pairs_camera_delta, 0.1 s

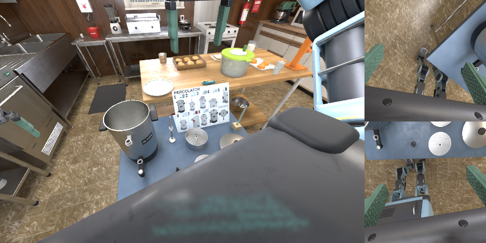R 37 -189 292, 0 67 74, 89 -33 30, 110. L -507 67 355, 1 68 73, 71 -52 47, 110. Base. Head -27 47. Camera 718, 0 -68 -74

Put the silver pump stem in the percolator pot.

R: position x=+1 y=+0 z=+0 | L: position x=+1 y=+0 z=+0 rotation rx=+0.0 ry=+0.0 rz=+0.0 | base forward=+11 left=+13 turn_left=-0.6
